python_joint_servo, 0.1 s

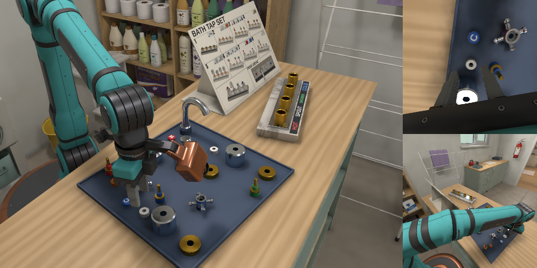R joints 55 1 102 0 77 -40, 409 -493 74, -1 0 -100, 26 97 0, 39. Base. Camera 567 -1078 652, -2 82 -58, 100 2 -1
arm.servo_j([0.954, 0.022, 1.784, -0.003, 1.338, -0.690])
arm.gripper.move(0.039)
base.move(0.000, 0.000, 0.000)

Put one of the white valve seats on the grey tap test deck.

arm.servo_j([0.948, 0.031, 1.809, -0.002, 1.306, -0.677])
